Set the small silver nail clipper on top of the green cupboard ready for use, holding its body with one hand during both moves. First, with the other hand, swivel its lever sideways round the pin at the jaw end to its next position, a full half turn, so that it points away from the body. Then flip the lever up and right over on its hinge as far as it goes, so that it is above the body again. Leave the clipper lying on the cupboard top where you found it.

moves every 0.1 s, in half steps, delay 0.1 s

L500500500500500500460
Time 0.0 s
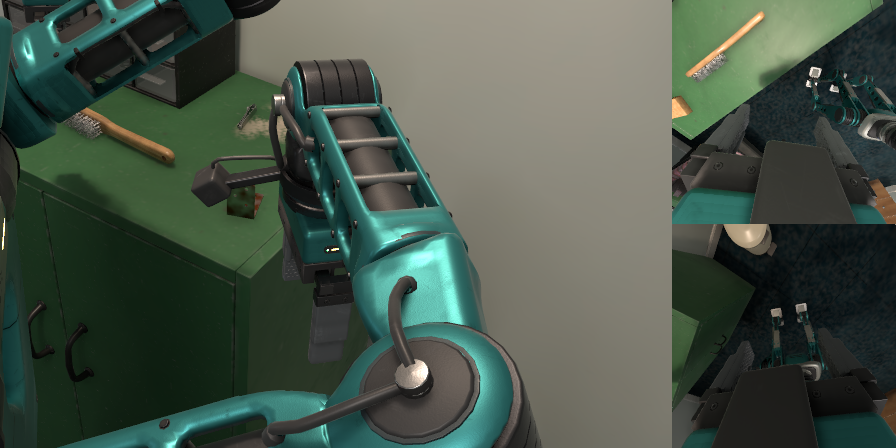C538 R512630385500600500528500404094e526576312 L428628481500600500528500404094e489571439

L508506506500506500460
L516512515500518500460
L534526531500536500460
L553542549500556500460
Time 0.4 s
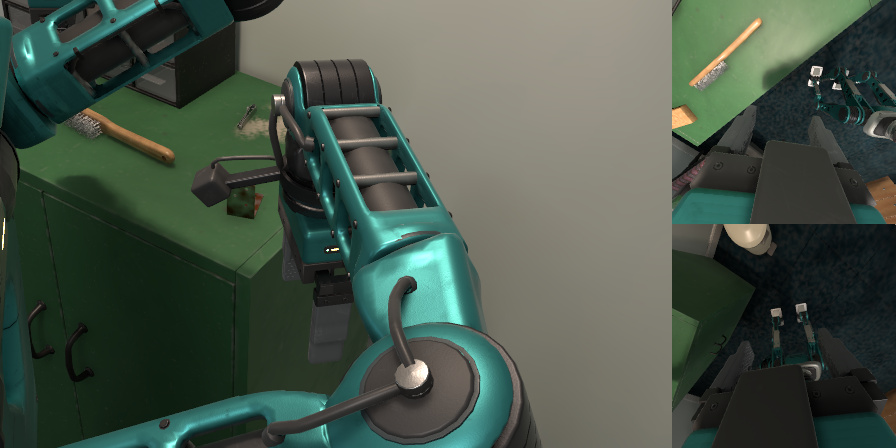C538 R512630385500600500528500404094e526576312 L432631485500600500514500401067e489572439

L566550560500568500461
L569552566500572500500
L572556567500576500500
L577560570502582500500
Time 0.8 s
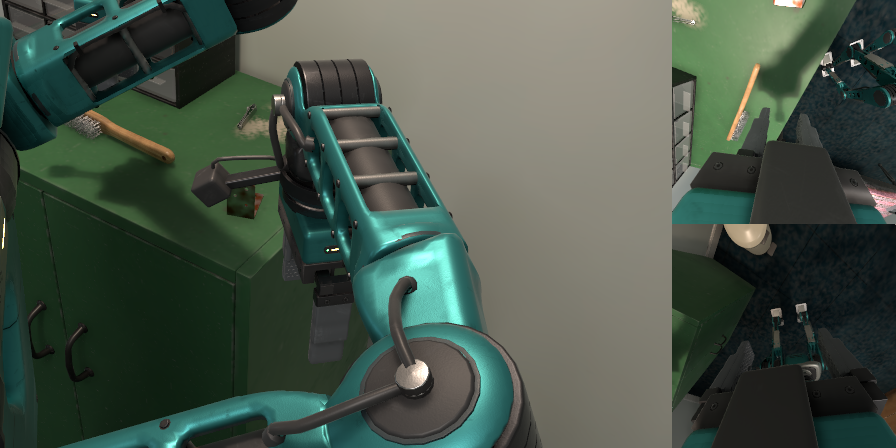C538 R512630385500600500528500404094e526576312 L447642499500600499460499408031e491576441

L579560573502584500500e497518530
L580560575501584498500
L579562573501584498500
L578562574502582500500
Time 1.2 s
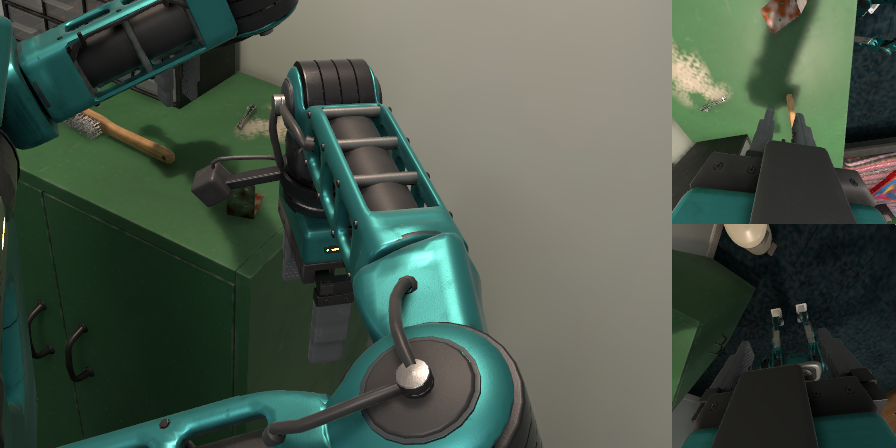C538 R512630385500600500528500404094e526576312 L466658517500600499410500457028e490582449

L571558571502578500500
L557554566500570500500
L542550564502562500500
L529548561501554498500
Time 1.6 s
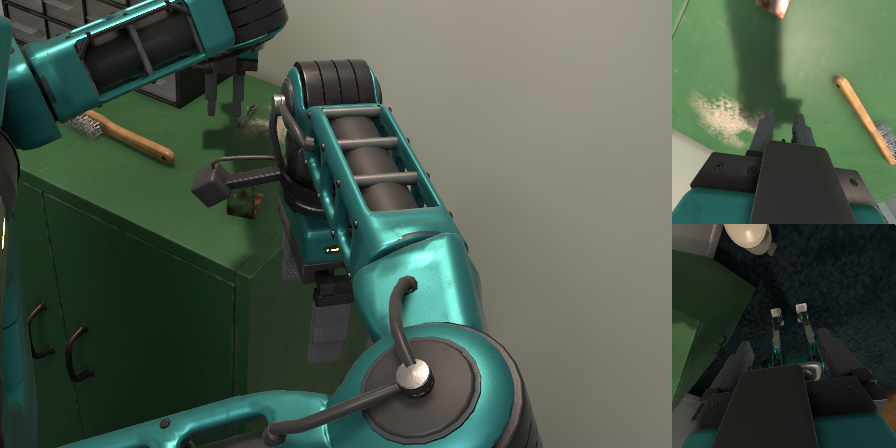C538 R512630385500600500528500404094e526576312 L477668530499600499400499501028e486592460

L518538547501540498500
L508524533502526500500
L504512517502514500500
L502504508
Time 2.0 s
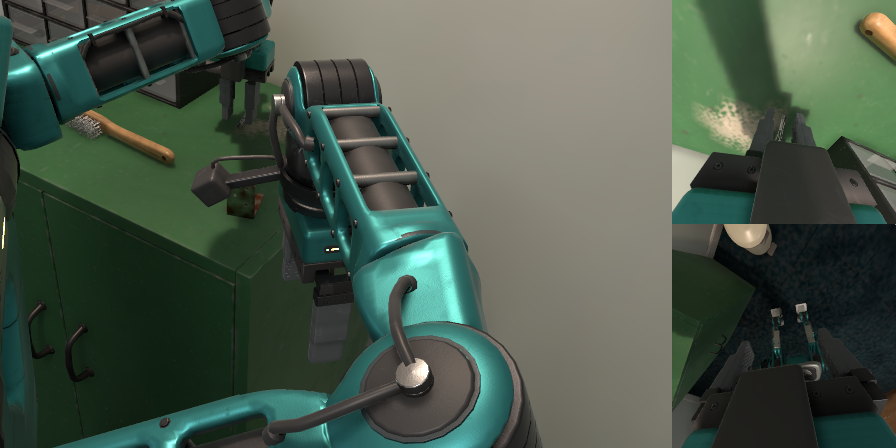C538 R512630385500600500528500404094e526576312 L480674537500600500403500523028e482598467

L500500502500502500500
hold
L498500500
hold
hold
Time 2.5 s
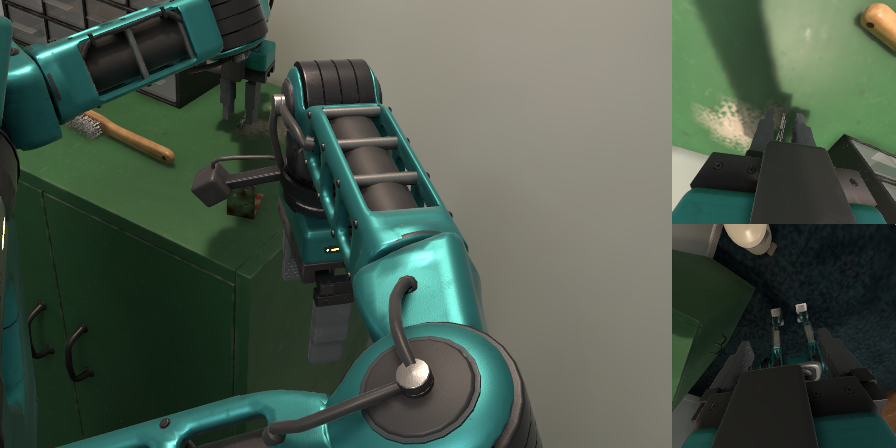C538 R512630385500600500528500404094e526576312 L480674537500600500403500524028e482598467

L500502498500500500488
L497508495
L495514489
L497520488
L499524494
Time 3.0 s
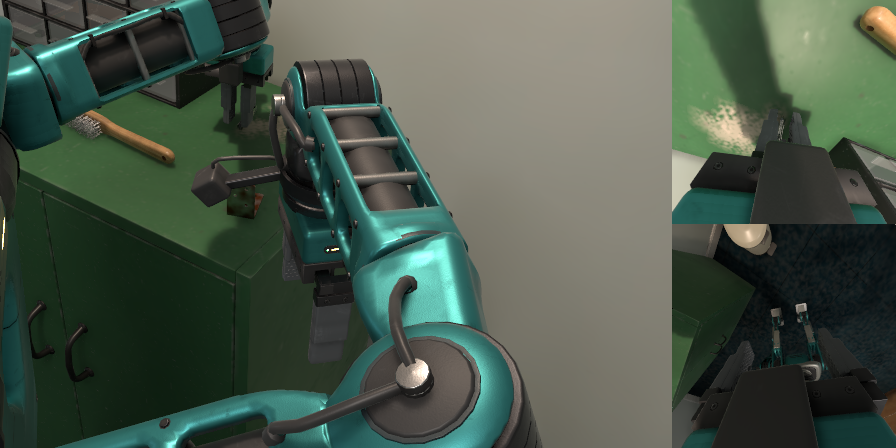C538 R512630385500600500528500404094e526576312 L479677535500600500403500524016e483599466

L500520498
L500514500
L500508500
hold
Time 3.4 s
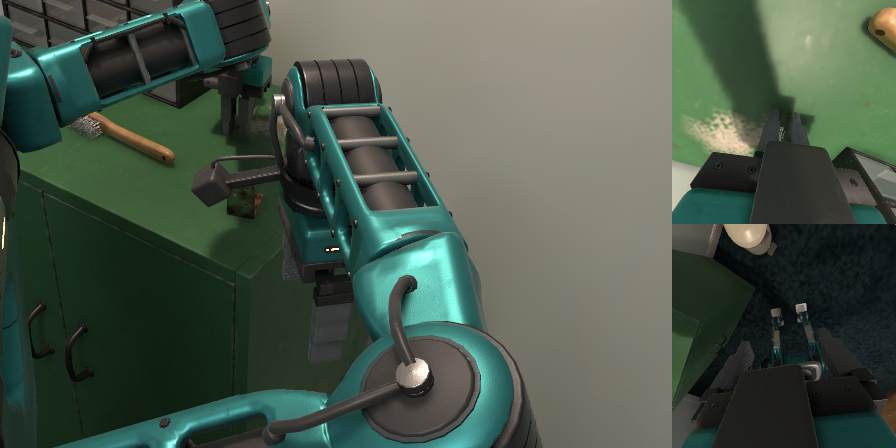C538 R512630385500600500528500404094e526576312 L479680535500600500403500524016e483600466

hold
L500500500500500500484
hold
hold
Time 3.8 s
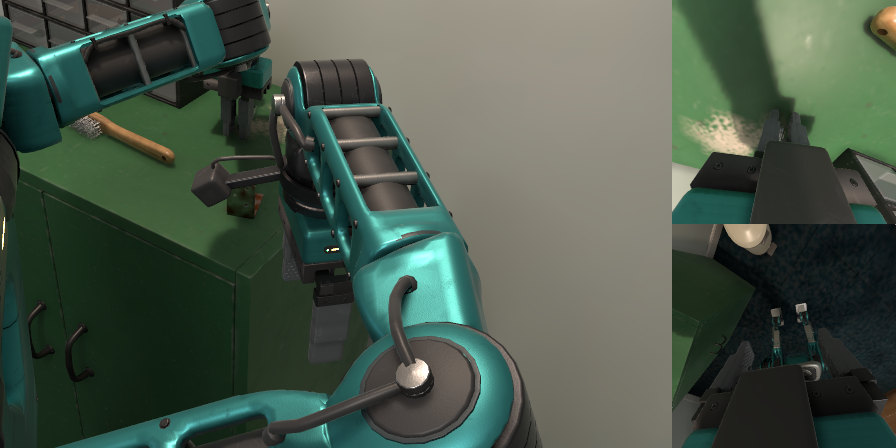C538 R512630385500600500528500404094e526576312 L479680535500600500403500524005e483601466

hold
hold
hold
Le495486503
Le486470510
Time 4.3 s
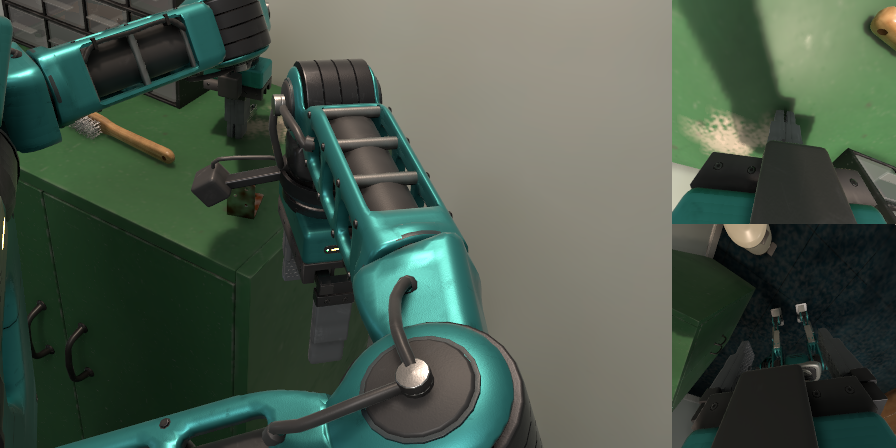C538 R512630385500600500528500404094e526576312 L479680535500600500403500524003e482599467

Le479462515
Le477464516
Le471460517
Le470466520
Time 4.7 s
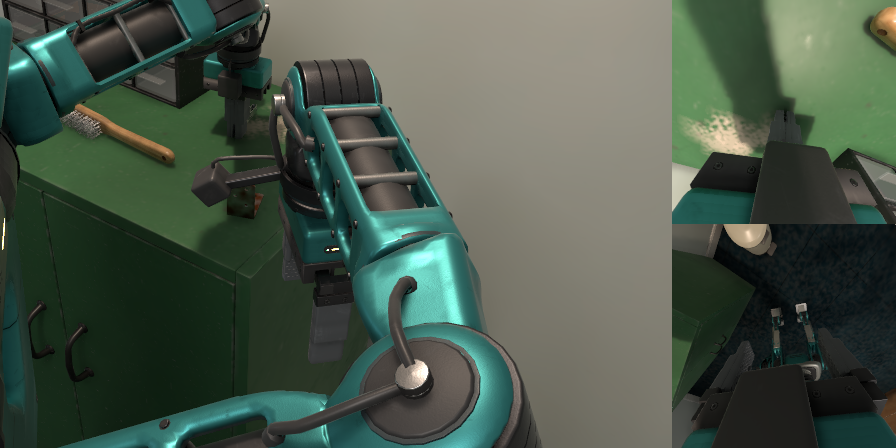C538 R512630385500600500528500404094e526576312 L479680535500600500403500524003e477591470

R500500500500500500460 Le469470518
R504504509506500501460 L500492500
R511506520517502502460 L501484498
R523512536530504505460 L511472487500498500500
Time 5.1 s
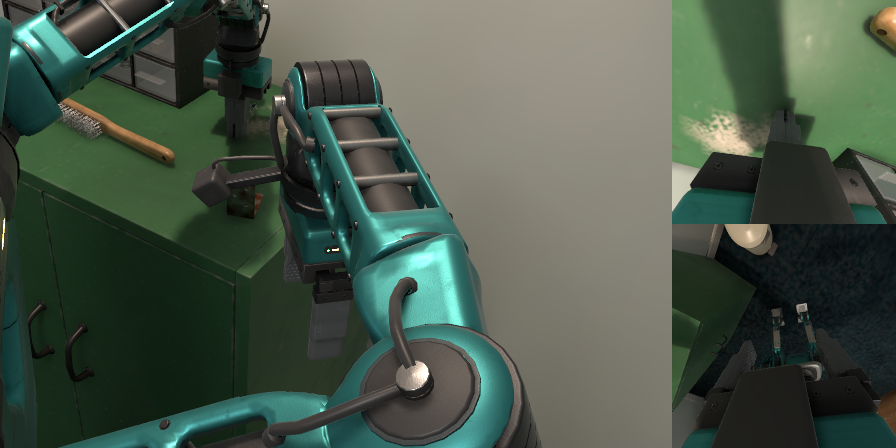C538 R512631386500600504527503404078e527578311 L479679535500600500403500524003e473586472

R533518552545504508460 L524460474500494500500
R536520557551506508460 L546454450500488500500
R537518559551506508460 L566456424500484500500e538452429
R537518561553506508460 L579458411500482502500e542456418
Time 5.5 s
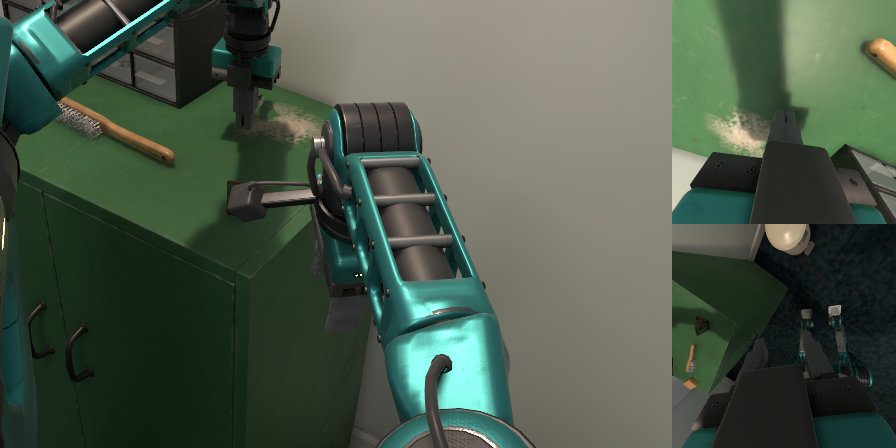C538 R520635399494592540522540411037e531590304 L489670525500600500401500516003e479578462

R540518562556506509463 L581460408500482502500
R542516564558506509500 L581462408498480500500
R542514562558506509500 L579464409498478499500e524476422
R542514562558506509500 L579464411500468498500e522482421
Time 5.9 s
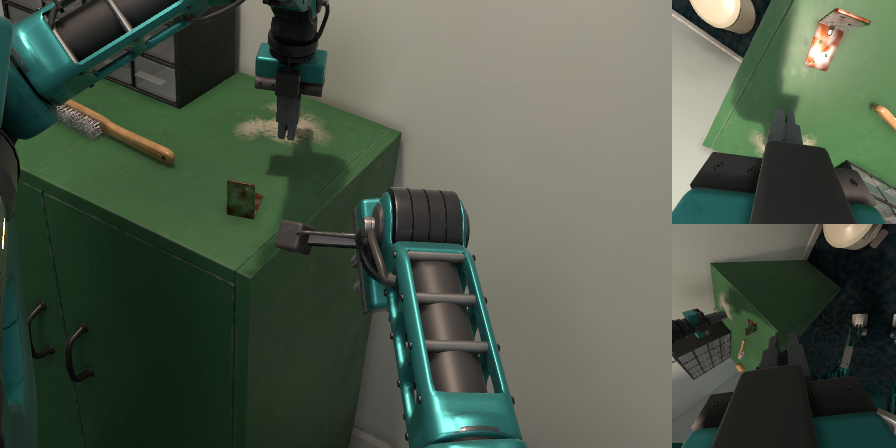C538 R529638413490567574514574434001e532607299 L506661505500600500400500501000e487571443

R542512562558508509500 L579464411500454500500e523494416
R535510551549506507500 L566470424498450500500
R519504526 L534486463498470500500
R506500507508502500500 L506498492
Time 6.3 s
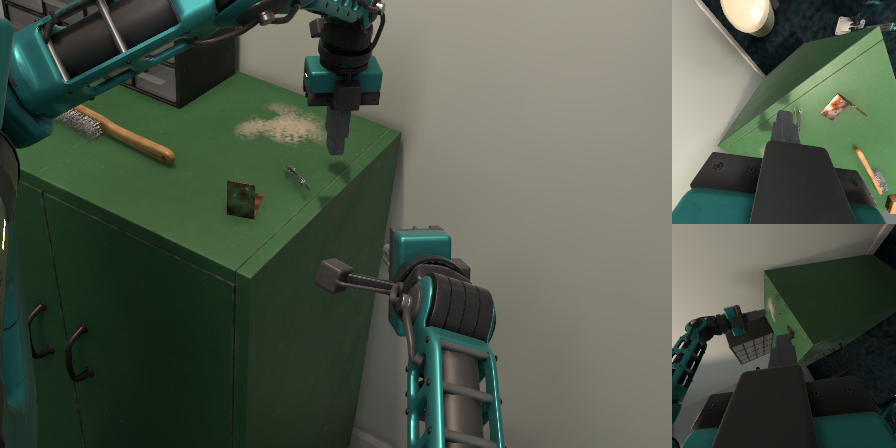C538 R535641423490540591508592461000e531623300 L520655490500600500404500471000e491571429

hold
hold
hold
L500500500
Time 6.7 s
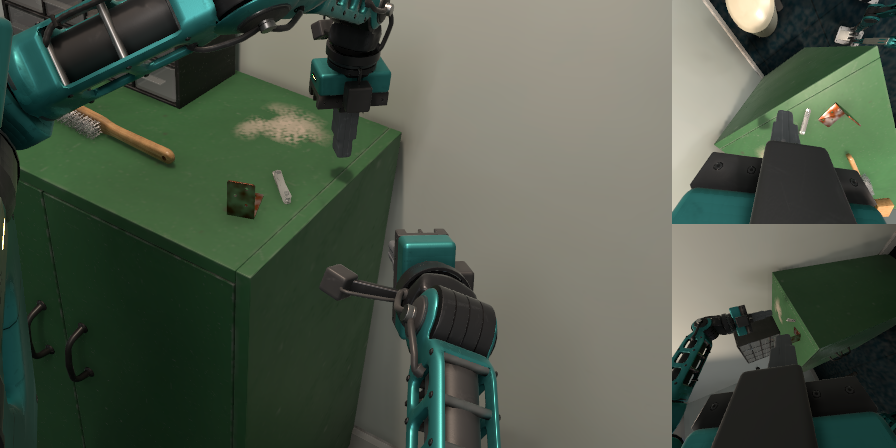C538 R536640423491539592508592462000e531623299 L520655490500600500404500471000e491571429

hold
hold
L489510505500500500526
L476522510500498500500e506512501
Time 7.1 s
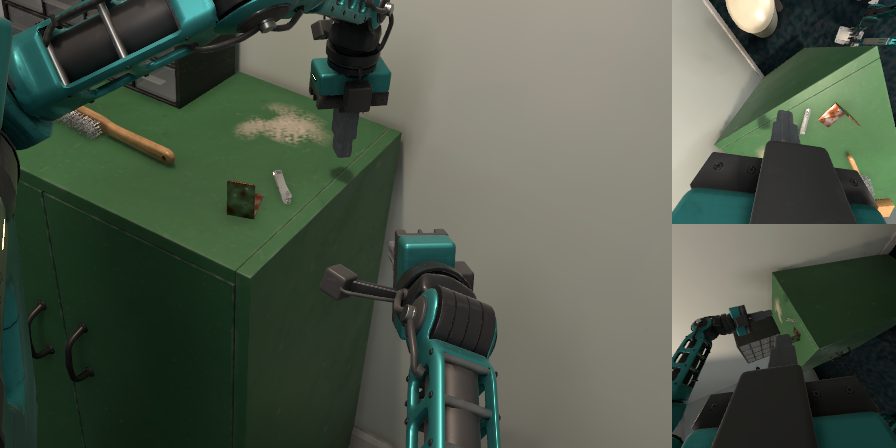C538 R535640423491539592508592462000e531623300 L520655490500600500404500471000e491571429

L457536519e510520506
L442548524500498500500e505516519
L435556528500496500500e497510532
L439556527
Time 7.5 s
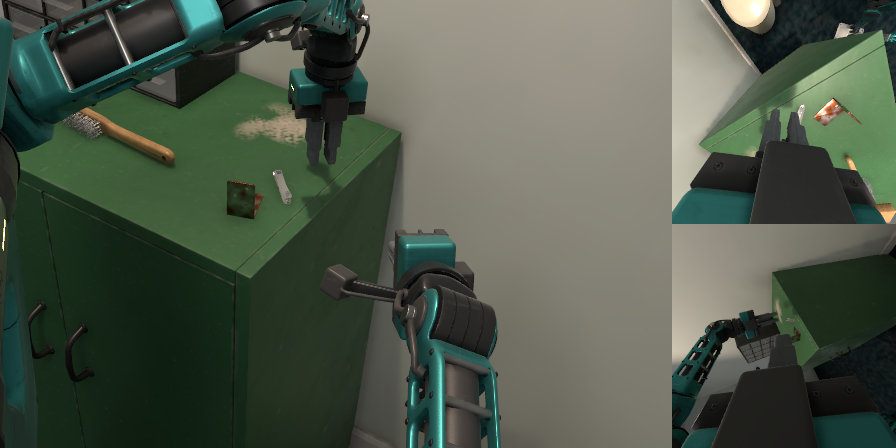C538 R535640423491539592508592462000e531623300 L509664494500600500405500469023e492574433

L455552519
L474546510502498500500e508526517
L487540505e515534503
L497534503
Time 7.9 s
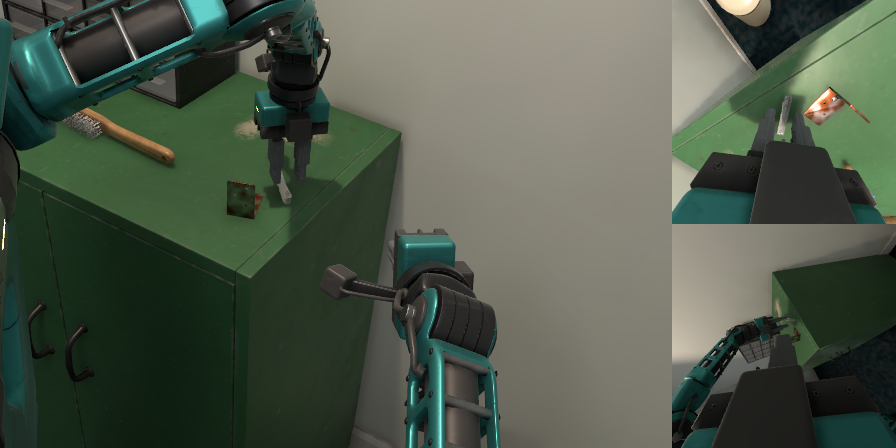C538 R535640423491539592508592462000e531623300 L501675498500600500405500468026e493579438

R500500500 L500526500
L500516500
hold
L500502500
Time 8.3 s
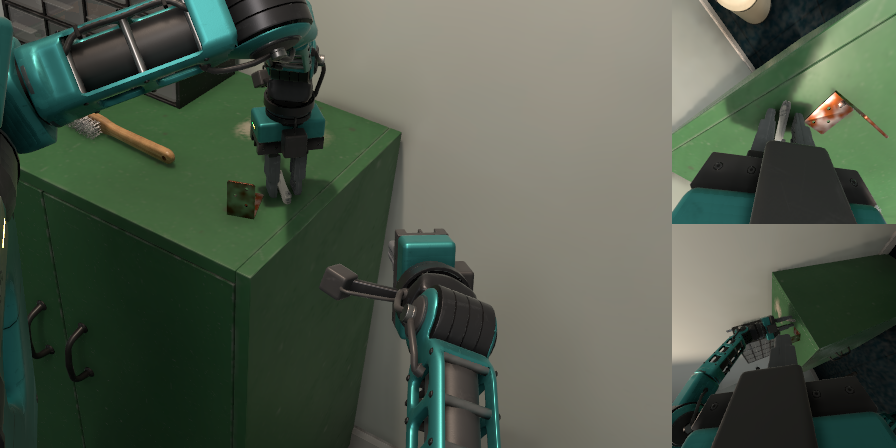C538 R535640423491539592508592462000e531623300 L500680498500600500405500468026e494582438

L500500500500500500474
hold
hold
hold
hold
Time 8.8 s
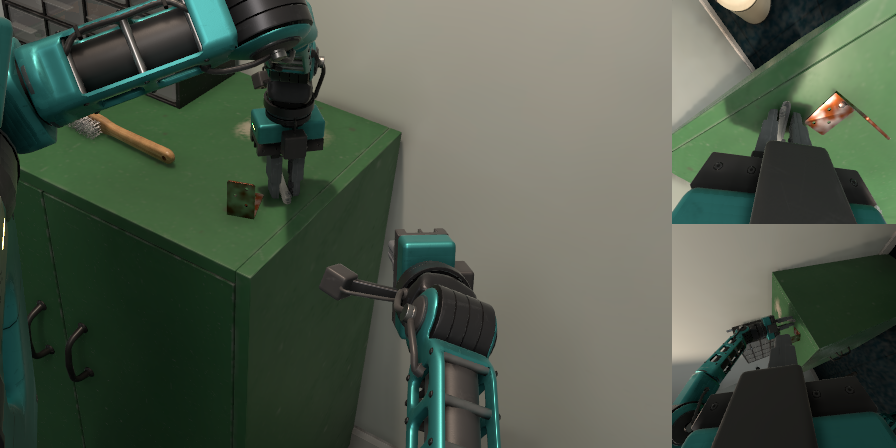C538 R535640423491539592508592462000e531623300 L500680498500600500405500468012e494582438

hold
hold
hold
Le496494507
Le486480518
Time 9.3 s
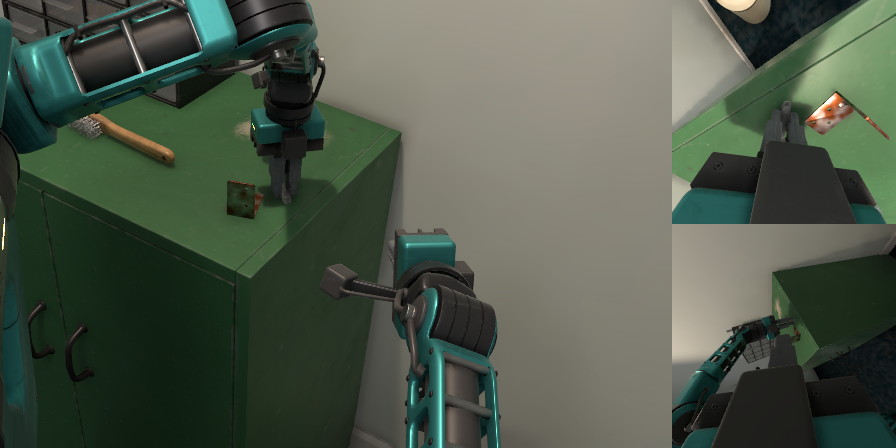C538 R535640423491539592508592462000e531623300 L500680498500600500405500468012e494581439

Le478472528
Le476470530
Re502488500 Le481478525
Re506468499
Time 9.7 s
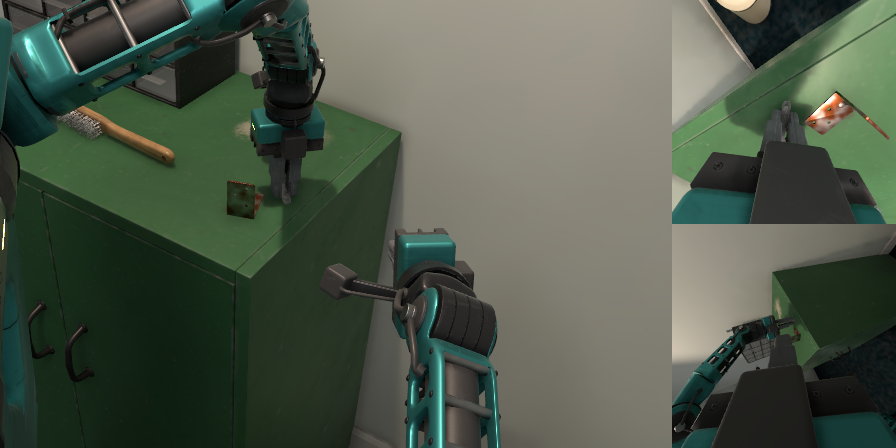C538 R535640423491539592508592462000e531622299 L500680498500600500405500468012e489576445

Re508452498
Re507450502
Re505454503
Re503456505
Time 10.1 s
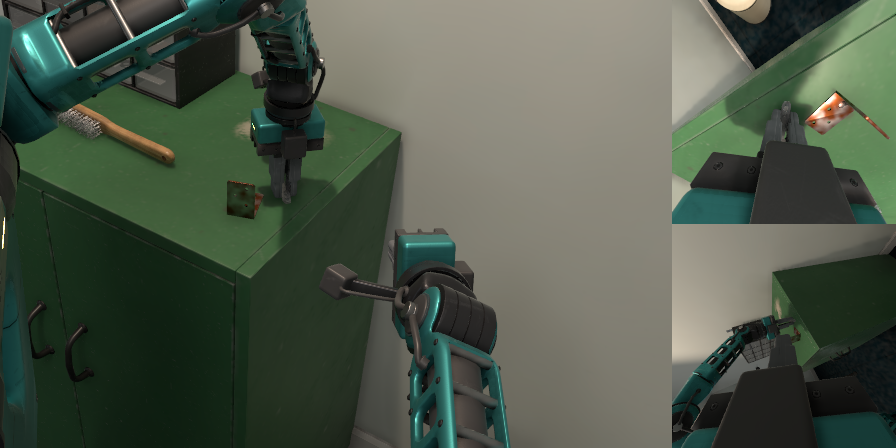C538 R535640423491539592508592462000e532612300 L500680498500600500405500468012e489575445

R500500500500500500536e503458505
R499500504503504503500e501470506 L502496500e500502498
R496500509509510512500e501490504 L500486500e490488500
R492498516520520524500e500492510 L505466495500494500500e490474492
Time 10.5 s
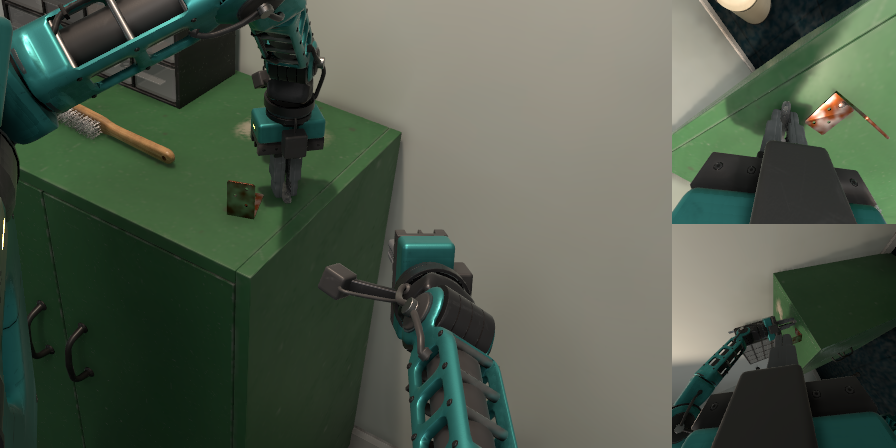C538 R535640424494533594499594467013e533606301 L500678498500600500406500467012e488574445

R488500526529530534500 L510444489500486500500
R488500528533536541500 L527428477500470500500
R492500527535536543500 L546422460498448500500
R492502527535538543500 L563430444500430500500
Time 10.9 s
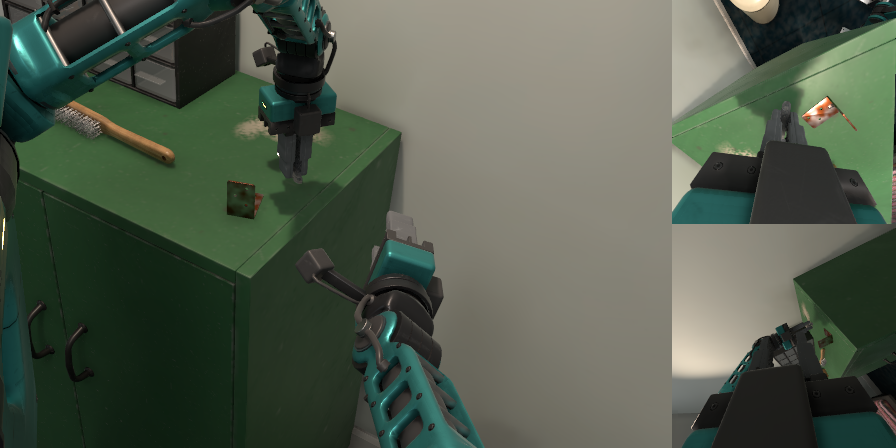C538 R533640430512510599464593495036e533605307 L508662491500600500420500440012e489568434

R492504527536540545500 L575450435500420500500
R492504527538542546500 L580464429500414500500e519520425
R492504527538542546500 L582470429498412500500e515524435
R491504523537540544500 L581472427498412500500e513526441
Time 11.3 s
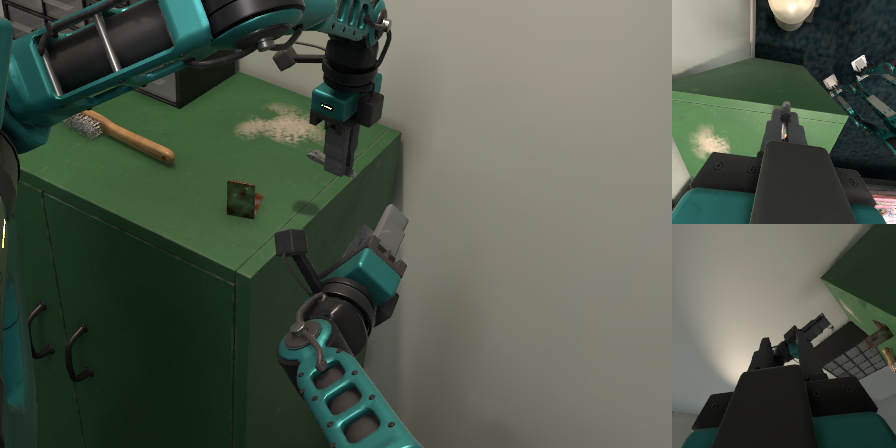C538 R530641436542494591438571533036e531621318 L526654476499600500472500404012e493572417

R493506520535538541500 L581472427500412500500e511526450
R493508520535538541500 L578474430500416498500e502512467
R491508521535540543500 L575476435500420498500e496494491
R489510521537540544500 L565478445500430498500e497490503
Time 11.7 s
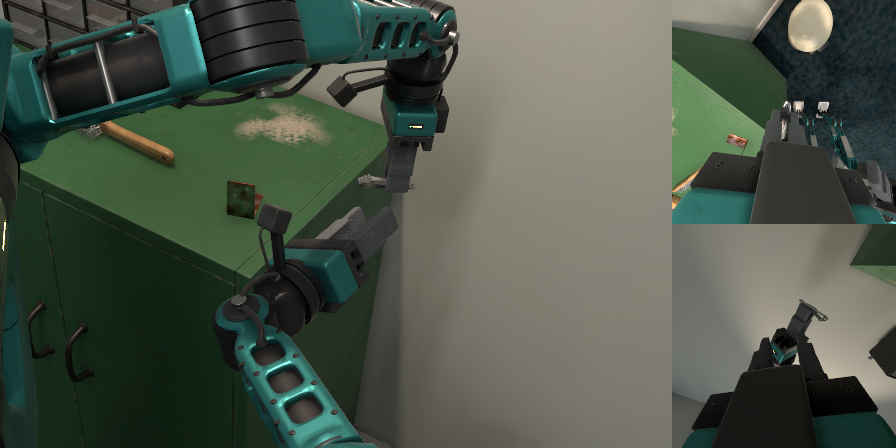C538 R529643440566491575434541563036e522638332 L541649463499600500526501403012e494575410

R491512521537540544500 L544482463500450498500e499496502
R495512520533536541500 L525490477500470500500e500500502
R503508520524528531500 L512496489500486500500e500498502
R515506521515518519500
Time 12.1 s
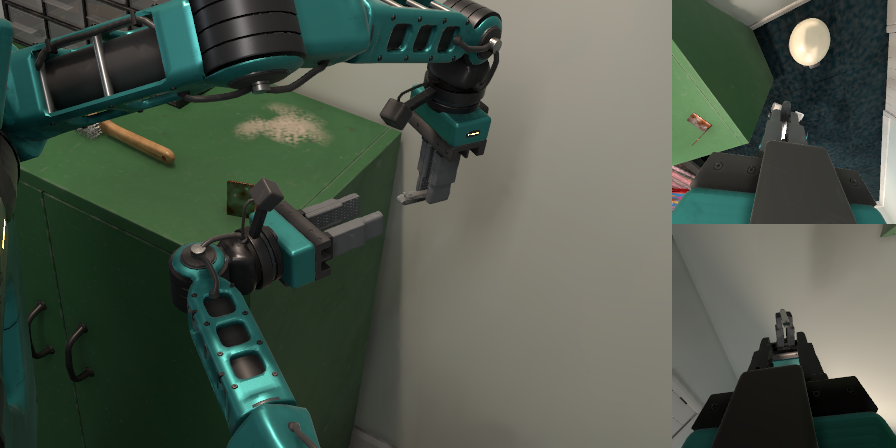C538 R528645445585498553447505585036e508647347 L548647457499600500550501413012e494574410

R530504524508508508500
R536502522
R528498516
R516498508
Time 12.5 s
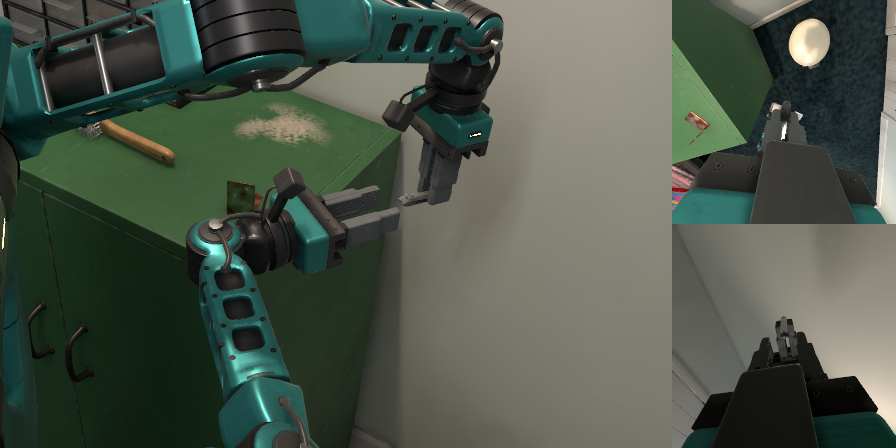C538 R534646449587500550450500587036e506646351 L548647457500600500550501413012e494574410

hold
R502500501
hold
R500500500
hold
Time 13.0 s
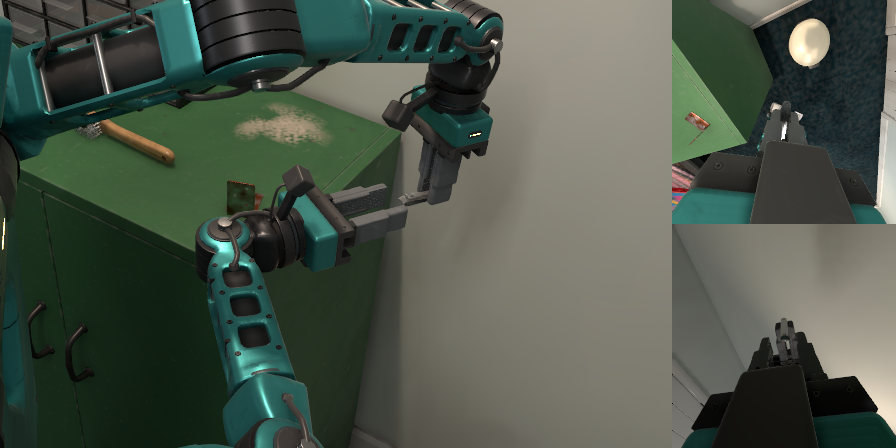C538 R535646450586500550450500586036e506646351 L548647457500600500550501413012e494574410

hold
R507500502
R512500507
R519500512
R522500515
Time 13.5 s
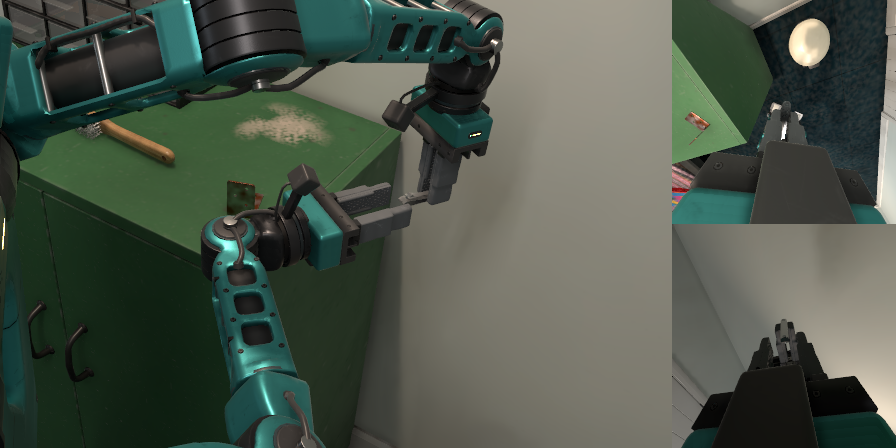C538 R538646451586500550450500586036e506645352 L548647457500600500550501413012e494574410

R520500514
R514500509
R507500504
R502500501
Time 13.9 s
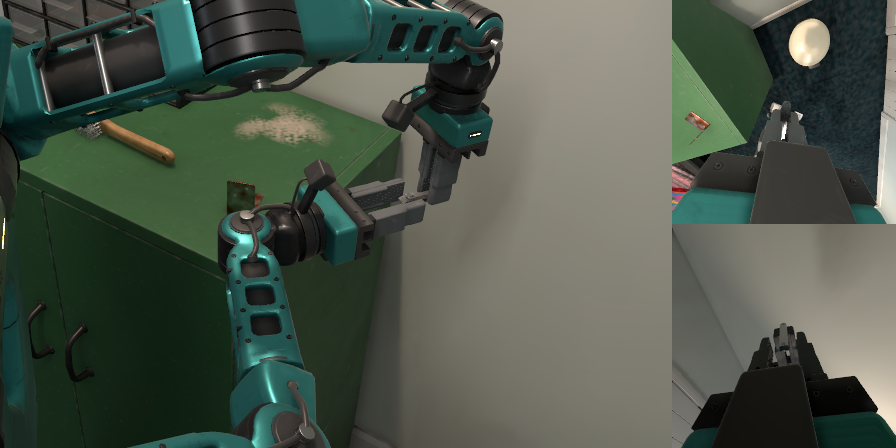C538 R541646454586500550450500586036e506643353 L548647457500600500550501413012e494574410

hold
R500500500500500500464
hold
hold
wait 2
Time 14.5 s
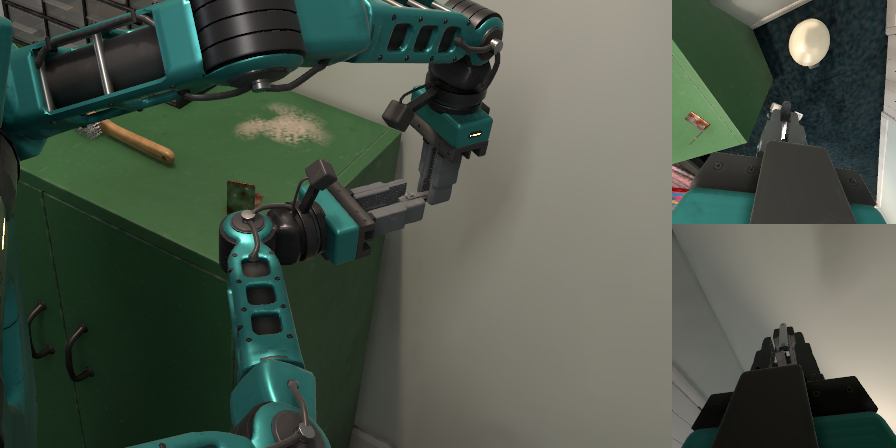C538 R541646454586500550450500586022e506643353 L548647457500600500550501413012e494574410

hold
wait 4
L500500500500500500516
hold
hold
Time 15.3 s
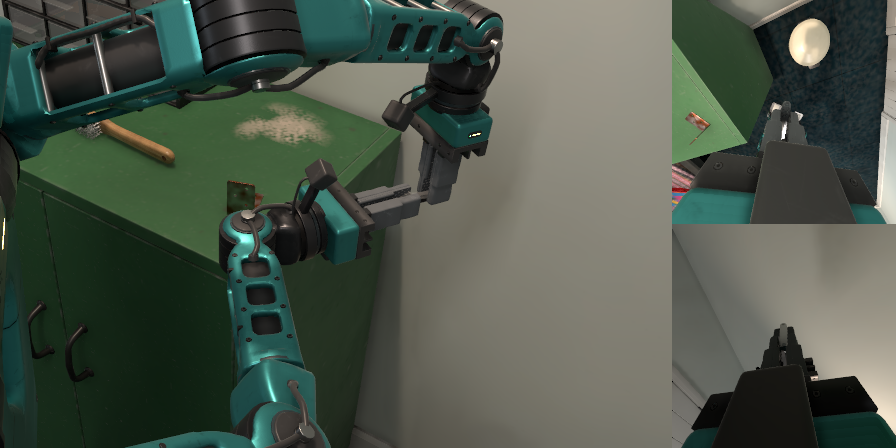C538 R541646454586500550450500586012e506643353 L548647457500600501550501413015e494574410

hold
hold
hold
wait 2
L500496500
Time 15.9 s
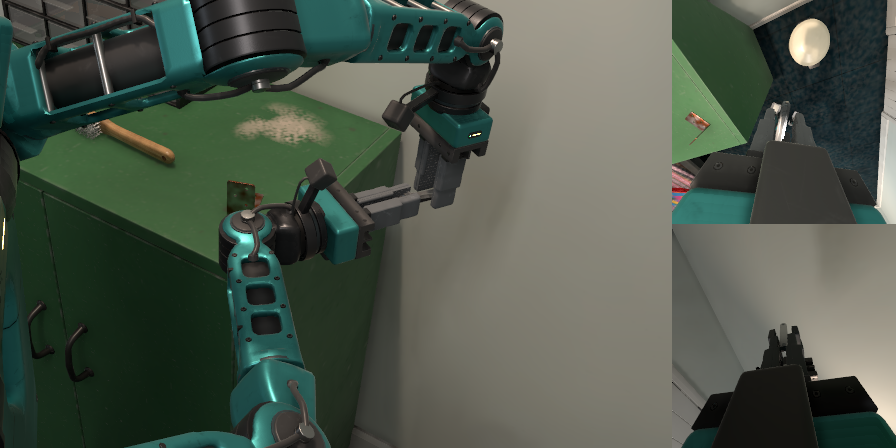C538 R541646454586500550450500586012e506643353 L548647457500600500550501413028e494574410

L500488500
L502480501
L505472503
R500500500505500503500 L515472511e505508511
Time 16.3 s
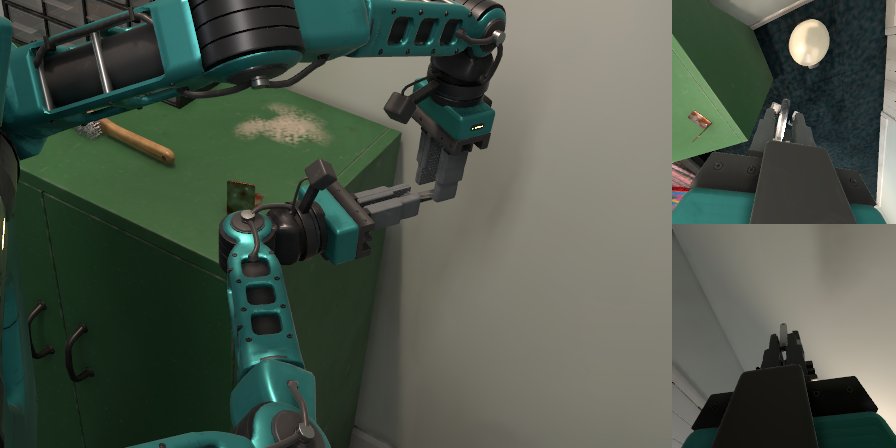C538 R541646454586500550450500586012e506643353 L548643457500600501550501413028e493573410

R500500500514500509500 L529478518e514526525
R500500500528500516500 L531490519e516532531
R500500500543500525500 L525496517e510526526
R500500500555500530500 L513498509e506514517
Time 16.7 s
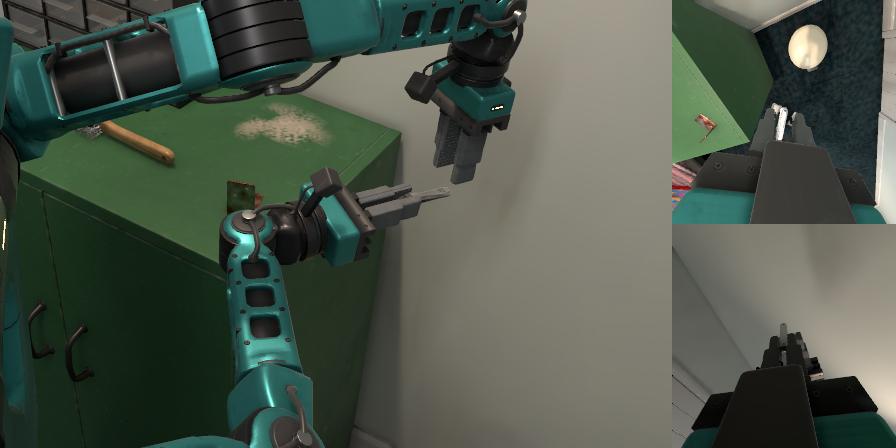C538 R541646454586500550451476584012e504646353 L554639461499600500550501413028e496579416

R500500500562500534500 Le503506505
R500500500566500535500e492508500
R498500500569500539500e500496502
R500500500569500539500e500498502
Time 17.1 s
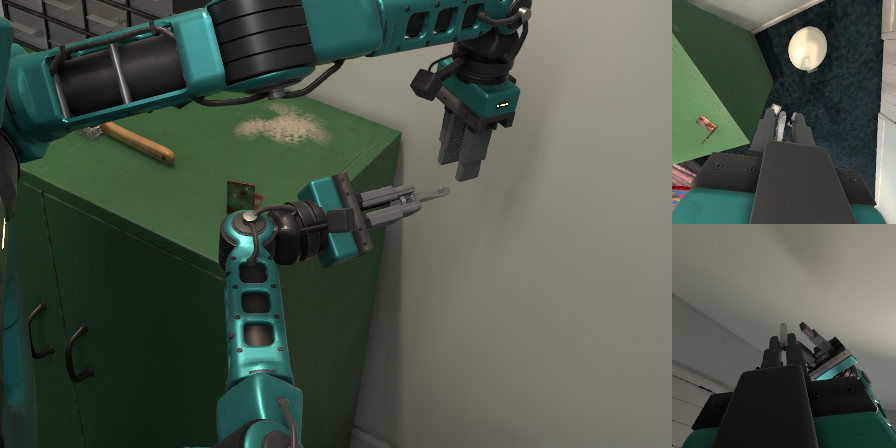C538 R541646454586500551468423555012e502648353 L554639462500600500550501413028e496579417

R500500500569500537500e498502500
R500500500564500536500e498502500 L502500500
R500500500560500535500e502498501
R500500500550500529500e504496501
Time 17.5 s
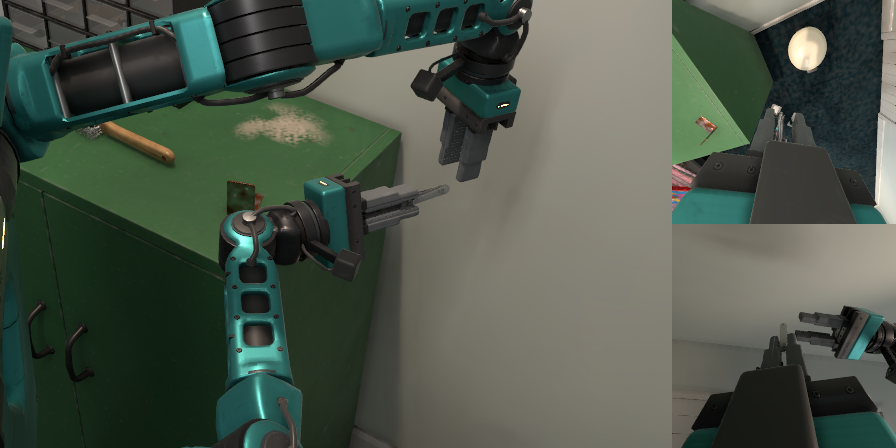C538 R541646454586500550493401512012e502648353 L555639461500600500550501413028e496579417

R500498500535500518500
R500498500519500510500
R500500500507500504500
hold
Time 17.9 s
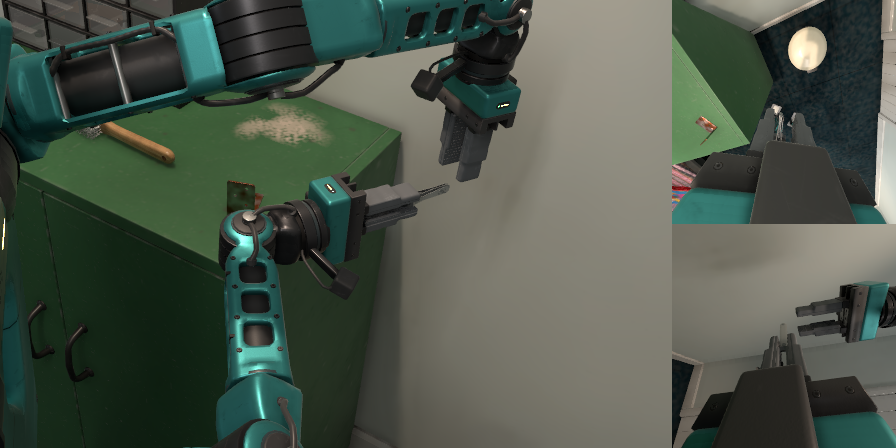C538 R541646454586500550500400500012e502649353 L555639461500600500550501413028e496579417

hold
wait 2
L501510504500494500488
L504520507500490500500
L504528509500490500500
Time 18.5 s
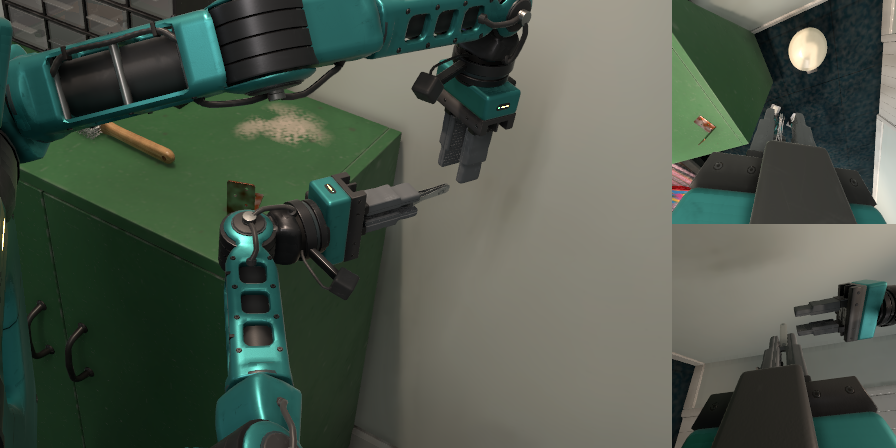C538 R541646454586500550500400500012e502649353 L555641462499600500553501415023e497581417

L503528505
L500522502500496498500e507516496
L500516500
L500508500500500500500
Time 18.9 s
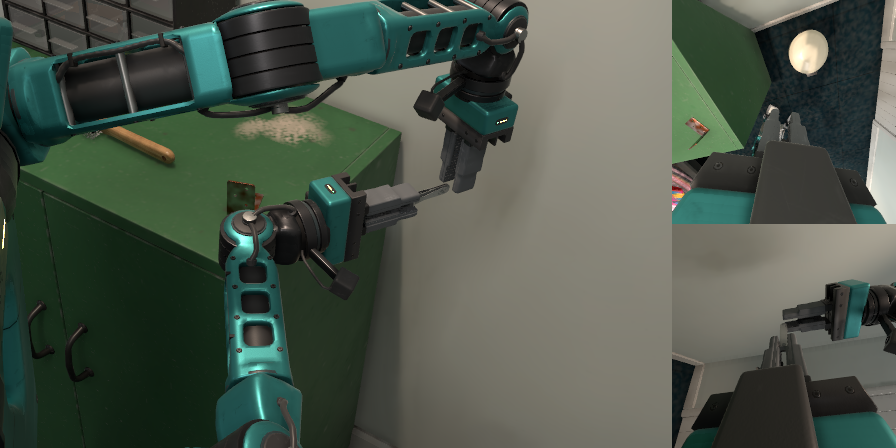C538 R541646454586500550500400500012e502649353 L555646463500600500556500417016e498584417

hold
hold
L500500500500500500484
hold
hold
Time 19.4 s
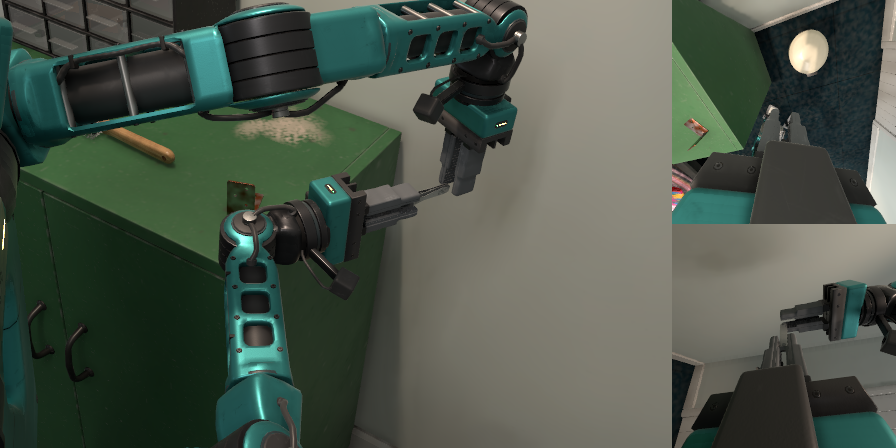C538 R541646454586500550500400500012e502649353 L555647463500600500556500417013e498584417

hold
hold
hold
R500500500500500500518
hold
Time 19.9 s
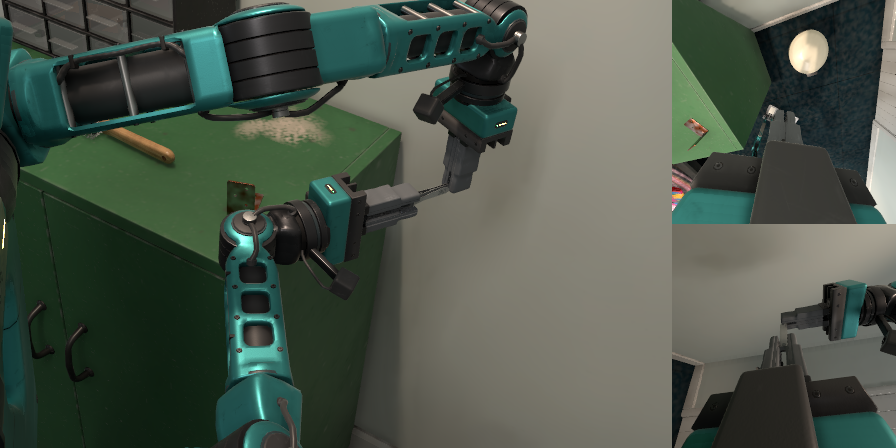C538 R541646454586500550500400500012e502649353 L555647463500600500556500417003e498584417

hold
hold
hold
hold
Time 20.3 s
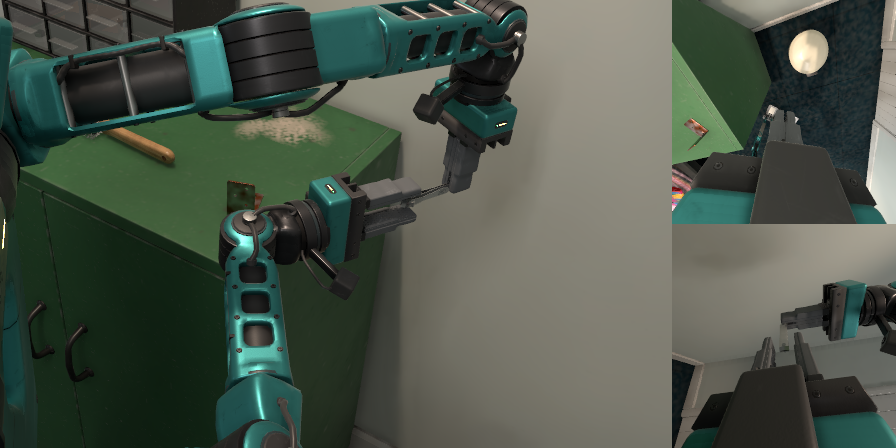C538 R541646454586500550500400500030e502649353 L555647463500600500556500417003e498584417

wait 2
R497500497
R492500494
R483500490500496500500
R473500484500494500500
R472500478498494499500
